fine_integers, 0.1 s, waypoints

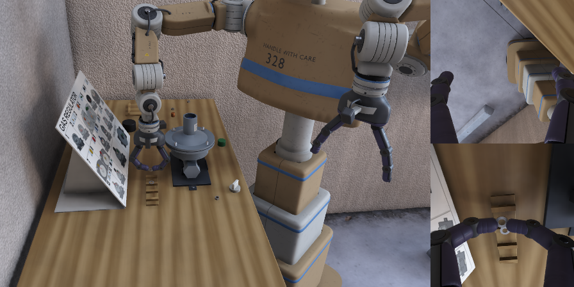R 409 -281 37, 1 1 -100, -64 76 0, 9, tips 0 -13 129, 0 12 130. L 398 294 321, 0 0 -100, 0 -100 0, 126, tips 0 75 146, 0 -74 147. Base. Camera 1083 472 714, -69 -52 -49, -62 78 5
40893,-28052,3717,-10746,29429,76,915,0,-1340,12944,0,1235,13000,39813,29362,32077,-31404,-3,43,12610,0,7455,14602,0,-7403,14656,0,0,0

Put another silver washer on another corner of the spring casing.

41558,-27878,6906,-10869,29404,85,0,0,-930,12723,0,569,12673,39800,29330,32076,-31406,1,20,12610,0,7455,14602,0,-7403,14656,-21,-57,9
